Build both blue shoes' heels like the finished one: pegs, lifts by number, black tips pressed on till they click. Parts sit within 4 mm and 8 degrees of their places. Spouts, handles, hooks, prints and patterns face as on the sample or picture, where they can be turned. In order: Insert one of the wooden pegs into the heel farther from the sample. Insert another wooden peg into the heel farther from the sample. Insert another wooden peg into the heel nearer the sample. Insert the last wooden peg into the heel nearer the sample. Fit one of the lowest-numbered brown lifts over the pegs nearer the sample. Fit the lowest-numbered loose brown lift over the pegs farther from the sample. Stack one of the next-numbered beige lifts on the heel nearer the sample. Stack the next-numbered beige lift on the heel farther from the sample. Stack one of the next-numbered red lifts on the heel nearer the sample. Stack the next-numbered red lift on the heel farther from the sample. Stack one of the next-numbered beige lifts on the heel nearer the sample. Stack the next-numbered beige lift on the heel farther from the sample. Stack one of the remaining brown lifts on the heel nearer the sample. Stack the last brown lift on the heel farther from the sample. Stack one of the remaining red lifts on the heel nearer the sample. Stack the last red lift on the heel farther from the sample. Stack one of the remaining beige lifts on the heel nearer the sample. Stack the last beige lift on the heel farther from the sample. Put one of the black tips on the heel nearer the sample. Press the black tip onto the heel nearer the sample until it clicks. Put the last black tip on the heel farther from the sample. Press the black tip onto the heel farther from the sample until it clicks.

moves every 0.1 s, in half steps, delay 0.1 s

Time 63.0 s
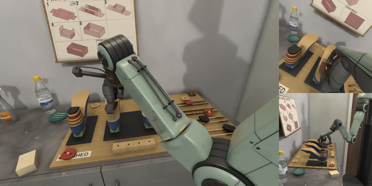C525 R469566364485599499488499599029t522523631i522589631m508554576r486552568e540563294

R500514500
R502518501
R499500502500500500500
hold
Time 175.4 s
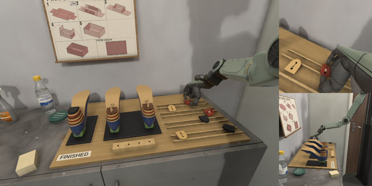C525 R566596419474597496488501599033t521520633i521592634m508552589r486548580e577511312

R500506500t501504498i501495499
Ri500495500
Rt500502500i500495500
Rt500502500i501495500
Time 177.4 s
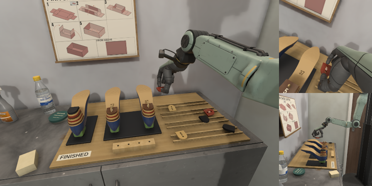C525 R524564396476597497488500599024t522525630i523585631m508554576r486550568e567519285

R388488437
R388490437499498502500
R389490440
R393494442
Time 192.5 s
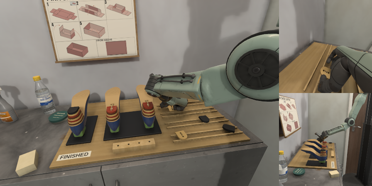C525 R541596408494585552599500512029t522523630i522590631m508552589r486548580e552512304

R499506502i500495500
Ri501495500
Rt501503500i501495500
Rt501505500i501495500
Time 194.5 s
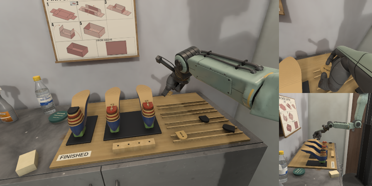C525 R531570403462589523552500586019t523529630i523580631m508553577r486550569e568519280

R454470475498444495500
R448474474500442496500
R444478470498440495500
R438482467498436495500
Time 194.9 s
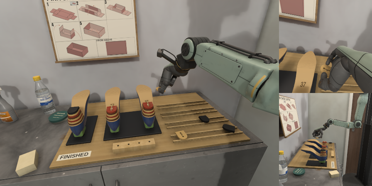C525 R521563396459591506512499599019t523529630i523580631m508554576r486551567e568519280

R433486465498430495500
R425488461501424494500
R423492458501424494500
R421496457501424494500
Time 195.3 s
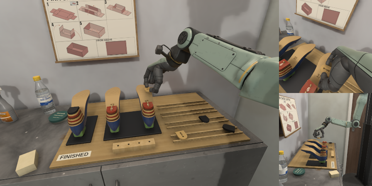C525 R506560387467593487460499592019t523529630i523580631m508554576r486551567e566518287

R422498455502424496500
R422498455503424497500
R422500455503424497500
R422502455503426497500
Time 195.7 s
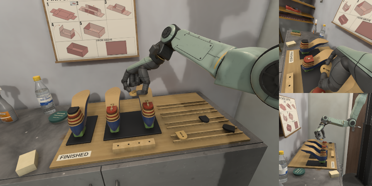C525 R490559377482595475417499555019t523529630i523580631m508554576r486551567e560515299

R427506458503430497500
R436510462503438497500
R451514468503450499500
R465516475503464499500
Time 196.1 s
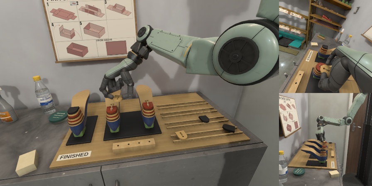C525 R475560368498596473400500505019t523529630i523580631m508554576r486551567e548508312

R480518486500478500500
R490516493500490500500
hold
hold
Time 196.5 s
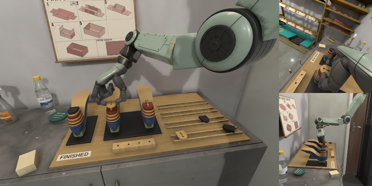C525 R470564365504597474401500487019t523529630i523580631m508554576r486551567e543505316

R500500500500500500500
hold
hold
hold
R499502502498500499500
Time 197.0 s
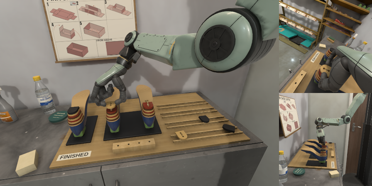C525 R470564364504597475401500486019t523529630i523580631m508554576r486551567e543505316

R499504502495500497500
R499508502495500497500
R499512502
R500512500
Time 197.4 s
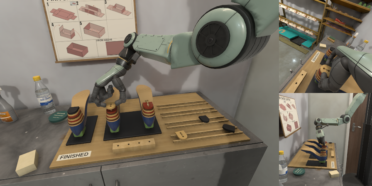C525 R469566365505596472401501486019t523529630i523580631m508554576r486551567e541503318

R502510501
R502510501500502500500
R501510503500504500500
hold
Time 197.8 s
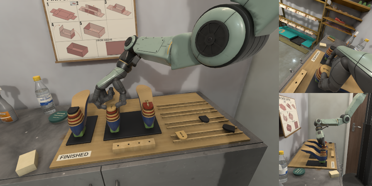C525 R470568365505596472401501487019t523529630i523580631m508554576r486551567e541503318

R500502500
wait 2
R500500500t500505498i501495498
R500496500t499500500i500499500
R500488500t500499500i500501500
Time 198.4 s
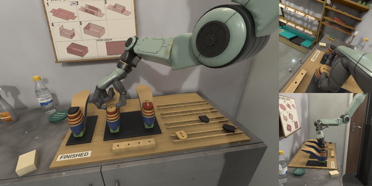C525 R470568365505596472401501487019t523529630i523580631m508554576r486551567e542503318

R503478499
R515468496t500498500i500502500
R534464494502498501500t500496500i499505500m500499505r500498505
R565474488504496502500t500494500i499508500m500498509r500497507
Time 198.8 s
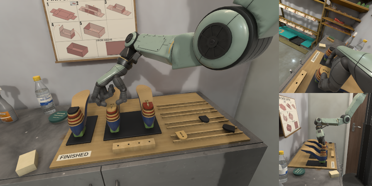C525 R470565365505596472401501487020t522529630i523581631m508554576r486551567e543504317

R595490484504496502500t499493503i499509502m500498509r500498509
R612506481504496500500t499496502i499506502m500500507r500499507
R619514480504496500500m500500505r500500505
R622518479504494500500r500500503
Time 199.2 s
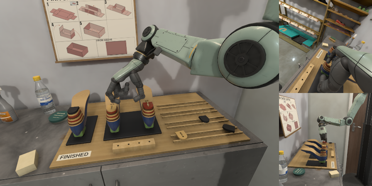C525 R486560362504597475401500485030t522522631i522590632m508552585r486548575e553511308

R621520481506494501500
R619520480506494501500
R617522479504494500500
R608536481505494498500m500500501
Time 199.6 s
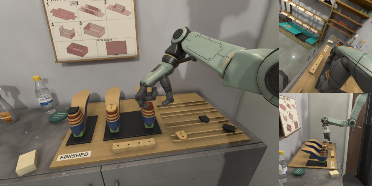C525 R516565358503598481402499482032t521521632i521591633m508552589r486548579e565516296

R593552485505496498500
R567568489504496500500
R541580492504496500500
R521576497
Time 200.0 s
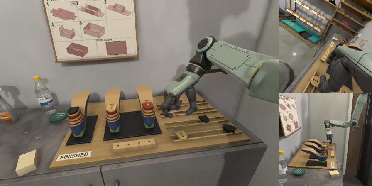C525 R536575355502599485402499479032t521521632i521591633m508552590r486548579e570518289

R509562500
R502544501501498498500
R500528500
R500514500
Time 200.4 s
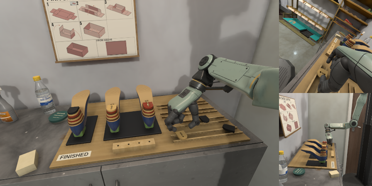C525 R539589354503599486403499477032t521521632i521591633m508552590r486548579e570518290

hold
hold
hold
hold
R499522497t501503497i501497497
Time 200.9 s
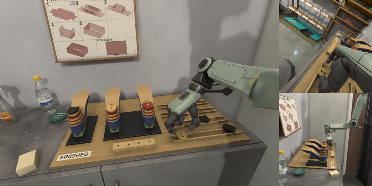C525 R539591354503599486403500477032t521521632i521591633m508552590r486548579e570518290

R499540497500502500500t501505497i501495497
R500534500
R501518503t500503499i500496500
R500506500503500499500i500495501
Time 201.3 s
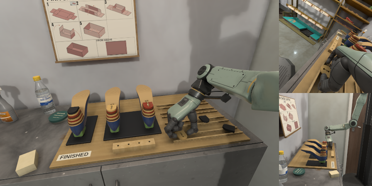C525 R539597354503599486403500478026t522525629i522587630m508552590r486548579e570518291

Rt500501500
R500500500t500504500i501495500
Rt500504500i501494499
Rt500504500i501494500
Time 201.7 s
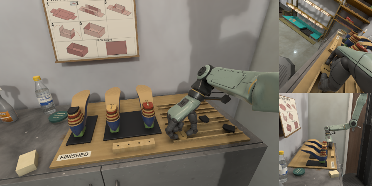C525 R539598354503599487403500478020t522528629i523581631m508552590r486548579e570518291

Rt500500499i500498499
R500496500t500503499i500497498m500500498r500500499
R501474498m500500496r500501497
R498446499t501505499i501495499r500500496
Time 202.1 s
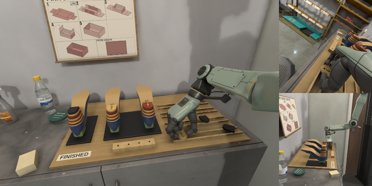C525 R539597354503599487403500478019t522529629i523580631m508552589r486548579e570518291

R493422501500502500500t500505498i501494498m500500496
R487408505497504501500i501493498m500500496r500500497
R471410515497506501500t500506498i501492497m500500496r500501497
R454422523500508500500
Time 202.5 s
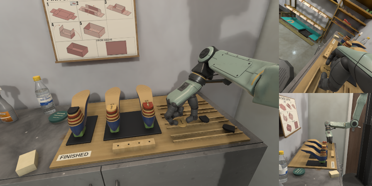C525 R537579355503599487402500480018t523529629i523581631m508552583r486549574e570518288

R435436532498508499500t500507497i502491496m500500497r500501497
R421448538497508501500
R417460541499508502500t500508496i502490496m500500497r500501497
R422472537499508502500
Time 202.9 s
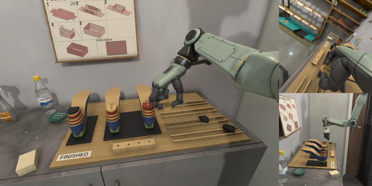C525 R522566362503599487401501486018t523529630i523580631m508552580r486550571e567517294

R433482531499506502500t500509496m500501497r500501497
R449492525501504503500
R466504517
R482510510502502501500
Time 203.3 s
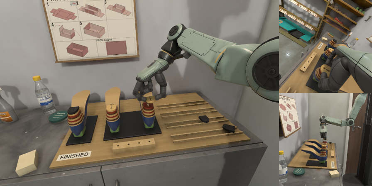C525 R508563369502599486401500490018t523530629i523581631m508553577r486551568e562514302

R494508504
hold
hold
hold
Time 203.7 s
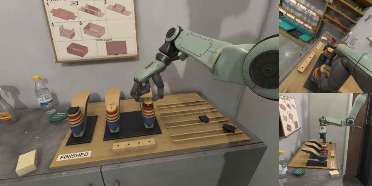C525 R507564370502599487400500490018t523530629i523581631m508553577r486551568e561514303

hold
R499502502497500501500
R499506502493500501500
R499508502493500501500
R499510502
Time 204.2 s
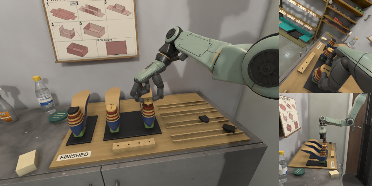C525 R506564370501599485400500490018t523530629i523581631m508553577r486551568e561513305

R500510500
R501510498
R501512498500498500500
R501512498
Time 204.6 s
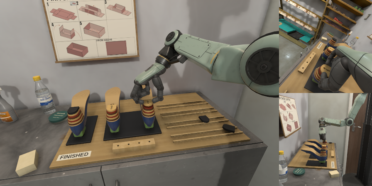C525 R506567370501599483400499490018t523530629i523581631m508553577r486551568e561513305

R500506500500498500500
R500502500
hold
hold
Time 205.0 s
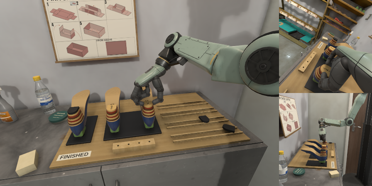C525 R506569369501599483401499489018t523530629i523581631m508553577r486551568e560513306

R501500498t500506498i501493498m500500499
R501498498t500501500i500498500m500500499
R500488500t500499500i500501500m500500501
R502478501m500500501
R514470502500508500500t500498500i500502500
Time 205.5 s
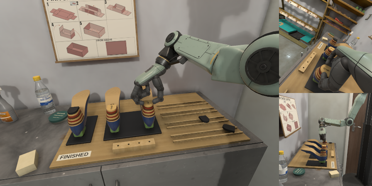C525 R506567369501599483401499489019t523529629i523581631m508553577r486551568e561513305

R533468504500520500500t500497500i499505500m500499504r500499504
R567482509502538501500t500494500i499507499m500500507r500498507
R593504512500558500500t497492505i498509502m500499509r500497508
R610522515500570500500t496492508i498509506m500500507r500499507
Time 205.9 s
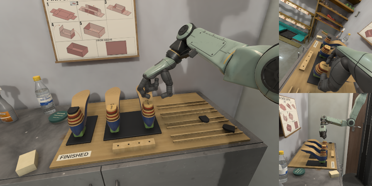C525 R517562371497599484401499511026t522525630i523587631m508553582r486549573e565515300

R618532517501574498500t496495506i498506506m500500505r500500505
R619534515502576496500t498498502m500500503r500500503
R619536515502578496500
R618538517502578496500r500500501
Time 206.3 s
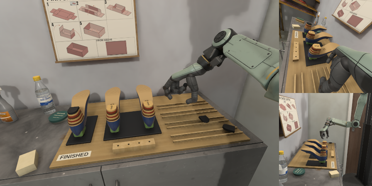C525 R539567374490599487418499557036t518518636i520594637m508553588r486549579e571519283

R614540515502576496500t502500500
R600550513500572496500
R581560511500564496500
R554564507503548495500
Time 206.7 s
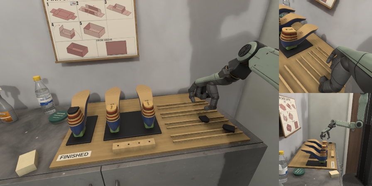C525 R565578378485599495468500595036t520518636i520594637m508552589r486549580e571520271

R531562503502532496500
R514546502502516496500
R504532500
R501518498
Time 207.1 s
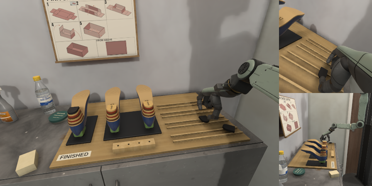C525 R571589379485599498488500599036t520518636i520594637m508552589r486549580e570520268

hold
R500500500
hold
hold
R500522500t501503494i501496494
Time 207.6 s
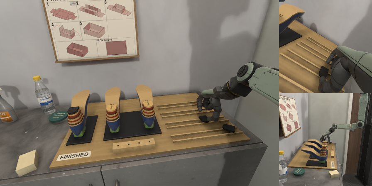C525 R572591379486599499488500599036t520518636i520594637m508552589r486549580e570520268

R502542501t502505493i502495493
R500536500498500499500i501495495
R499518502t501504497i501496498
Ri500496500
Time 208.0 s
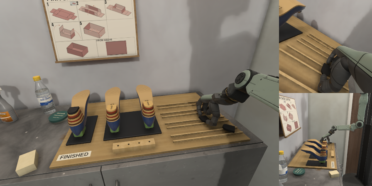C525 R572597379486599498488500599029t522523630i522589631m508552589r486549580e571520270

Rt500502500i501495500
R501500498t500502500i500495500
Rt500504500i501495500
Rt500501499i500499499
